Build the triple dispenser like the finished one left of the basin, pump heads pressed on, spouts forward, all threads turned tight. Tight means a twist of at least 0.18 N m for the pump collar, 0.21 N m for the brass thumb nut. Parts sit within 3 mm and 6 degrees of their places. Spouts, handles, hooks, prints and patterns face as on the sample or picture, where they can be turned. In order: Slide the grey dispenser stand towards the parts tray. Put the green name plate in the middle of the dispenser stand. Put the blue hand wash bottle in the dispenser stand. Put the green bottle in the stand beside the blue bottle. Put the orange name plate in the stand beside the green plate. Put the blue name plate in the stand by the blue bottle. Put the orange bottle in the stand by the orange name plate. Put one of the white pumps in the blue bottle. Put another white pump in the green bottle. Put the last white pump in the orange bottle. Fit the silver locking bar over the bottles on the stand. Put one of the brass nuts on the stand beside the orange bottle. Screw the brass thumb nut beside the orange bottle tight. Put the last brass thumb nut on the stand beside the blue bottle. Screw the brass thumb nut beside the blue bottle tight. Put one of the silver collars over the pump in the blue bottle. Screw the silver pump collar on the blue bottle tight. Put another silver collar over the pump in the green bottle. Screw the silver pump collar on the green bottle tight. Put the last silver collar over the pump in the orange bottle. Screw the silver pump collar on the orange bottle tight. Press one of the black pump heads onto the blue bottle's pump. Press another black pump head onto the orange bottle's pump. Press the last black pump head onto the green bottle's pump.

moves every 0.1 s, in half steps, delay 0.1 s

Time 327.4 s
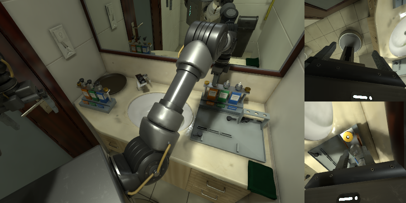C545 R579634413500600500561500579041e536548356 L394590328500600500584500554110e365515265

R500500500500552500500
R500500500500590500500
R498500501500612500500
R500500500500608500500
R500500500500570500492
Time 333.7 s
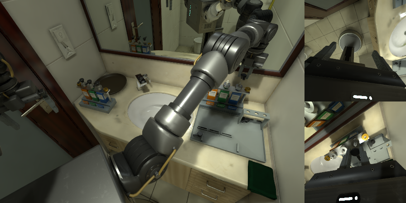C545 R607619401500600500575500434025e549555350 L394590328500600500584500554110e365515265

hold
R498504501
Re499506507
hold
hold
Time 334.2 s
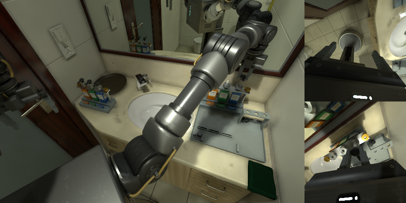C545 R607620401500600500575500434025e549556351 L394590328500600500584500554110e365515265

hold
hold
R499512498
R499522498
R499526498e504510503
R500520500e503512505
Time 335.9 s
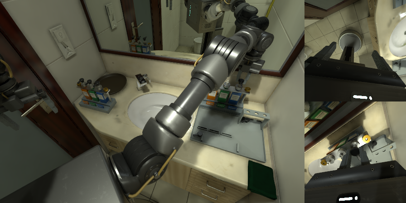C545 R606627401501600501575500434025e550558352 L394590327500600500584500554110e365514265

R502536499
R502542499
R502540499
R502542499
R502540499
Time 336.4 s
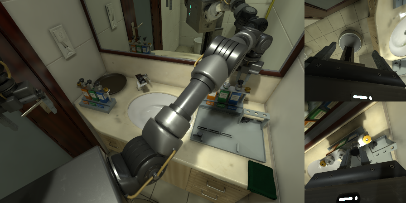C545 R606628401502600502575500434025e550559352 L393590327500600500584500554110e365514265

R502530499
R502518499
R502510499
R502504499
R500502500
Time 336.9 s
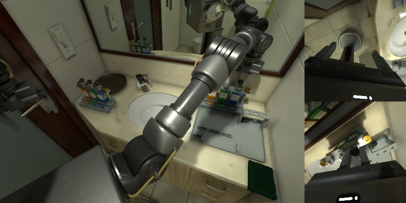C545 R606628401500600501575500434025e550559352 L394590328500600500584500554110e365515265

hold
hold
R499504498500500500513
hold
hold
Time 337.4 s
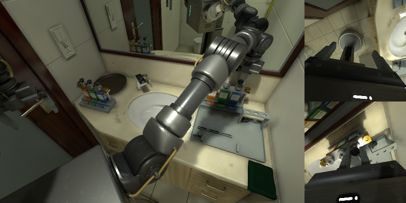C545 R606628401500600500575500434034e550559352 L394590328500600500584500554110e365514265

hold
R500494500500498500500
R499478498499492498500
R495460496498480497500
R479450482497452495500
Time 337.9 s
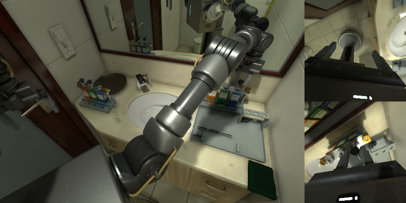C545 R606626401501600500578499437038e550558352 L394590328500600500584500554110e365514265

R457454464495428491500
R434488447495422491500e445392450
R419524435493428492500e431402463
R407552428492434493500e416424489
R405564427490436494500e399444519
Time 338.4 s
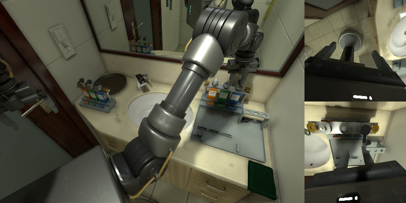C545 R593623389509600498599491491038e538537343 L394590327500600500584500554110e365515265

R398568424489436497500e385470548
R398566424489438497500e382492563
R398564424489438497500e394502556
R400564423489438497500
R399566421487436498500
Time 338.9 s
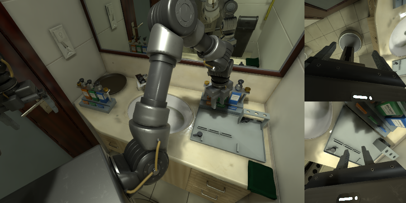C545 R568639370516599496588488546038e511530354 L394590328500600500584500554110e365515265

R402566422485436497500e440516531
R414562431484432495500e451522532
R432556444482428496500e466528533
R462544464482436496500e482530530
R486530483485448497500
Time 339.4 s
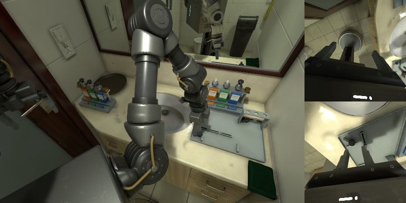C545 R547655353523597494546495588038e496535362 L394590328500600500584500554110e365515265

R502518495490468499500
R503512498496484500500
hold
R500504500
hold
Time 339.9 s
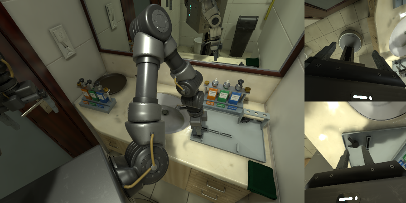C545 R546659352525597493527500596038e496539366 L394590328500600500584500554110e365515265

hold
hold
R504512500
R508526498
R511538499
R511540499
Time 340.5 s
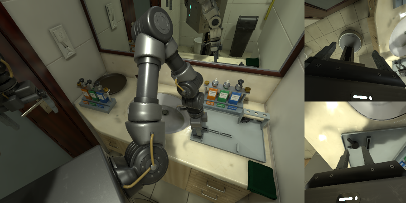C545 R547661352525597493528500596038e498541368 L394590328500600500584500554110e365515265

R508532498
R505522497
hold
hold
hold
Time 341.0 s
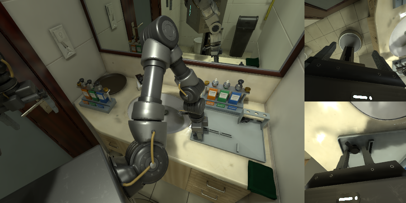C545 R549669352525597493528500596038e502548372 L394590328500600500584500554110e365515265

R500500500500500500480
hold
hold
hold
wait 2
R499494498500498500492
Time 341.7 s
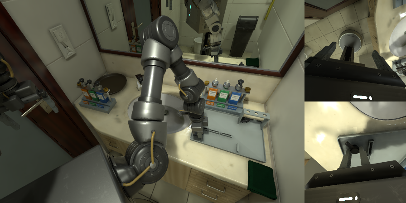C545 R549669352525597493528500596025e502548372 L394590328500600500584500554110e365515265

R497484499500492500500
R498470508499482503500e495468478
R502460520499472503500e494456469
R515450540499466503500
R532438567501466502500
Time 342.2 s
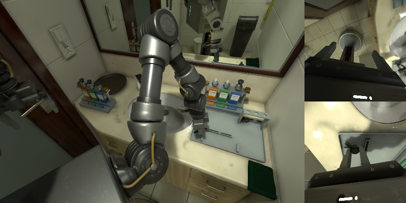C545 R549662354524597496513501599025e501542368 L394590328500600500584500554110e365515265

R544426588501468502500
R549420596501468502500
R552418599501468502500e507470471
R554418598501468502500e516478475
R553416601500466500500e522486481
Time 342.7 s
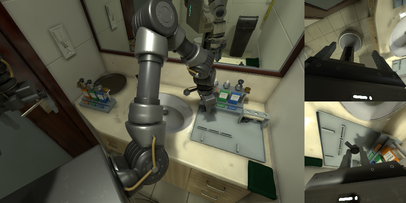C545 R561643377522597503485500599025e499533360 L394590328500600500584500554110e365515265

R552418599502466499500
R552418602502466499500
R552420597502468499500
R550426594503466498500
R546440582503464498500
